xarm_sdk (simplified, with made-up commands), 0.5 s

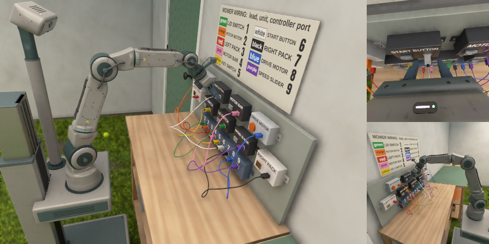R 686 67 1138, 67 0 -75, 1 -100 1, 50. Base. Camera 196 -908 1562, 29 83 -48, 95 -29 7
arm.set_servo_cartesian([685.8, 67.2, 1137.9, 179.2, -41.8, 0.8])
arm.set_gripper_position(386)
base.move(0.0, 0.0, 0.0)

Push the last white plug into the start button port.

arm.set_servo_cartesian([563.6, 27.3, 1149.2, 179.3, -43.8, 3.6])
base.move(-0.1, 0.0, 0.0)
